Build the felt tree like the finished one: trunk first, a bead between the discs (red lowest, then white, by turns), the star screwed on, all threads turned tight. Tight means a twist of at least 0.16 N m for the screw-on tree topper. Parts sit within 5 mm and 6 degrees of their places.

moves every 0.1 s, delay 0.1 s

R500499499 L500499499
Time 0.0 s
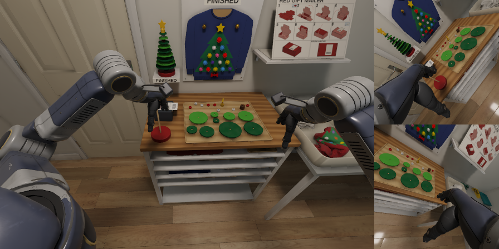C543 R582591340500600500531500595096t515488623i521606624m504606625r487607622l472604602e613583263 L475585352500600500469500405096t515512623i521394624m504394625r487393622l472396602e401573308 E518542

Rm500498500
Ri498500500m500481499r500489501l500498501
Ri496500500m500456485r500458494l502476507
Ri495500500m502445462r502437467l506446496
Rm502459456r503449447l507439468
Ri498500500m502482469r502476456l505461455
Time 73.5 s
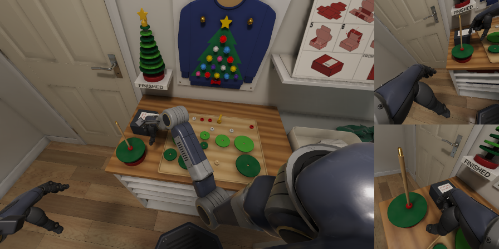C550 R460635348468593484454499589049t515503625i515592626m506543573r490540564l478540557e522628275 L410621274524597509537500407096t515512623i521394624m504394625r487393622l472396602e417612178 E478550

R548500516504500493500t500488498m500500501e505501502
R548504516504500493500t500495499l501499501
R547509515504500493500
R544517514503500495500
R538524512502500497500l500500501
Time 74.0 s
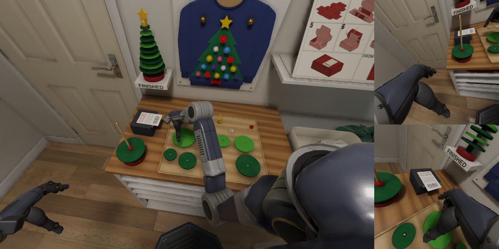C550 R487638358480598492454498589072t515487623i515605624m506543574r490540566l479539559e526629276 L410621274524597509537500407096t515512623i521394624m504394625r487393622l472396602e417612178 E478550

R527525509
R515520505
R506511501
hold
R501500499
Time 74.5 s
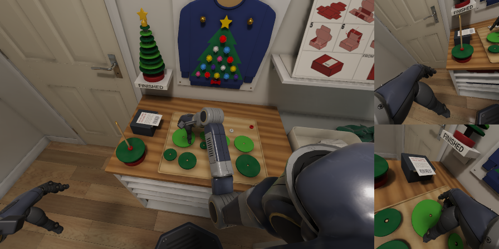C550 R497648361482598493454498589071t515488623i515605624m506543574r490540566l478539560e531631274 L410621274524597509537500407096t515512623i521394624m504394625r487393622l472396602e417612178 E478550

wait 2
Rt500497499i501505498m500501505r500500501
Rt499489495i503514493m498512524r500502515l501498505
Rt498482490i504521488m497546540r497525542l499506529
Rt503480486i505521485m498577529r496565545l494540544
Rt503486488m500574508r497586521l488577525
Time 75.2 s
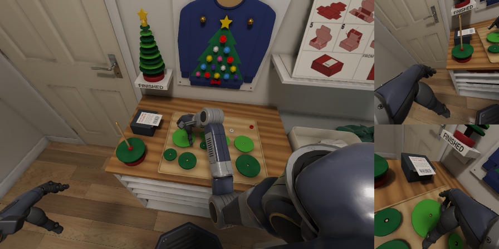C550 R497648361482598493454498589096t514474616i518618618m503569610r488550597l479539579e531631274 L410621274524597509537500407096t515512623i521394624m504394625r487393622l472396602e417612178 E478550

Rt502493493i502507493r500565497l492575497
Rt497498497i501503496r502530489l495547480
Rt497499499r501510494l501515488
R501501499t499503503i500492506m500496504r501498503l503499501
R500510499t500504504i500495504r500497504l503497503
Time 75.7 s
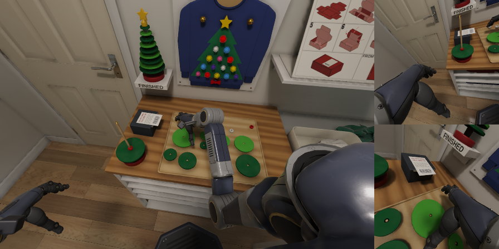C550 R497648361482598493454498589096t514464607i521629608m504630608r487630605l469622587e531631274 L410621274524597509537500407096t515512623i521394624m504394625r487393622l472396602e417612178 E478550

R500519499i500495504m500495504r500495504l502497503
R500521499t500505503i500497502m500495504r500495504
R500519499t500504503i500497502
R501511499
R501503500i500501500m499500500
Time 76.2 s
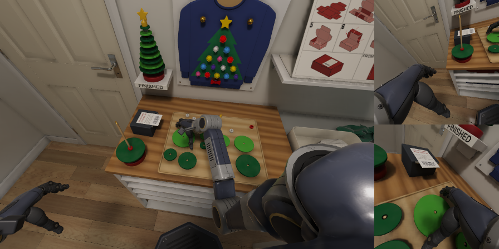C550 R496658361482598492454499589096t515471613i521621614m504622615r488622612l471618591e533632271 L410621274524597509537500407096t515512623i521394624m504394625r487393622l472396602e417612178 E478550

Rt500501500i500498501m500499500
Ri500500501
Rt500502501i500498501m500498501r500494504l500495505
R501500499t501501501i500498502m500498502r500497503l500499502
Rt501505503i500494504m500497503r500495504l500496503
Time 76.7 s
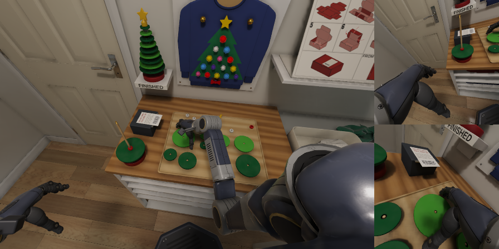C550 R497658361482598493454498589096t514473614i521620615m504620616r488619614l471616593e533632271 L410621274524597509537500407096t515512623i521394624m504394625r487393622l472396602e417612178 E478550

Rt500504503m500496503r500495503l501495504
Ri500494503m500495503r500493504l500495504
Rt500502501i500495503m500495503r500494503l500492506
Rt500502501i500496503m500496503r500495503l500492505
Rt500503502i500497502m500496503r500495503l500494504
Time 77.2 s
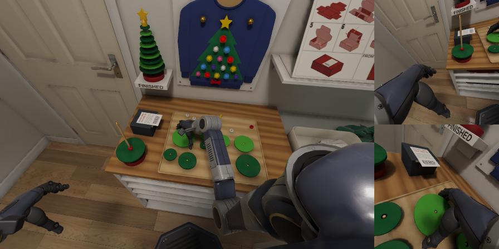C550 R497658361482598493454498589096t515478618i521612620m504614620r488611619l472605602e534632270 L410621274524597509537500407096t515512623i521394624m504394625r487393622l472396602e417612178 E478550

Rt500504502i500494503m500496503r500495502l500496502
Rt500504502i500494503m500495503r500494501l500496502
Rt500506503i500499500m500495502r500495500l500497501
Rt501500500m500494501r500495500l500503499
Rm500499500r500495500l500499500
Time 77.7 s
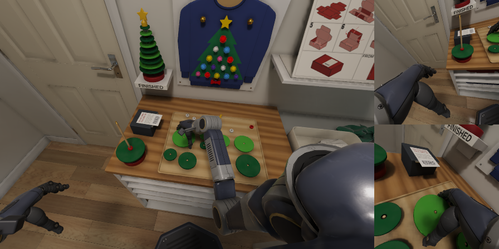C550 R497658361482598493454498589096t515482620i521610622m504609624r488603622l473597606e534632270 L410621274524597509537500407096t515512623i521394624m504394625r487393622l472396602e417612178 E478550

R501499499t500507502i500494502m500499500r499500500l500504498
R501497499t499513504i500492504m500498501
R501494499t499517505i500490504m500495501r500501500
R500491500t499514503r501497501
R500488500t499512503i499488504m501493501r501496501
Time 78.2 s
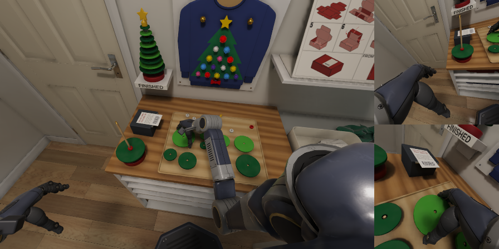C550 R497656361482598493454498589096t515485621i522610622m504609624r487604621l472602603e533632271 L410621274524597509537500407096t515512623i521394624m504394625r487393622l472396602e417612178 E478550

R501485500
R501485499
R501486499
R501492499
hold
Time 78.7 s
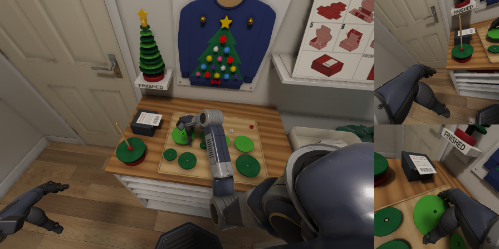C550 R497649361482598493454498589096t515485621i521610623m504609624r488603622l472602603e532631273 L410621274524597509537500407096t515512623i521394624m504394625r487393622l472396602e417612178 E478550

hold
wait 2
R498487499
R494473497t498511502
R489461494
R483454491
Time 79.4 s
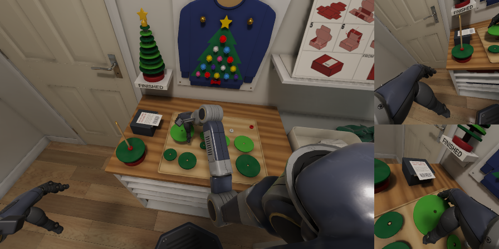C550 R495641360482598493454498589096t515485622i521610623m504609624r488603622l472602603e530630275 L410621274524597509537500407096t515512623i521394624m504394625r487393622l472396602e417612178 E478550

R477453488500500501500
R472455486499500502500e475488515
R470457486499500502500
R469458485500500502500
R469458485500500502500
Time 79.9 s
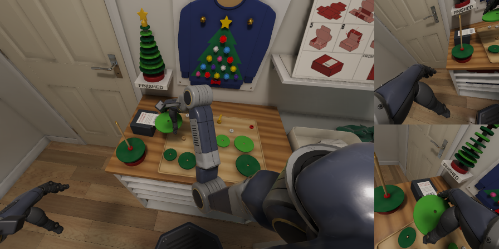C550 R480617354480598492455497589096t515485621i521610622m504609624r488603622l472602603e518625284 L410621274524597509537500407096t515512623i521394624m504394625r487393622l472396602e417612178 E478550

R469459485499500502500
R465465483499500502500
R462472482500500502500t497509502i498487504r501496501
R468482484
R477491488
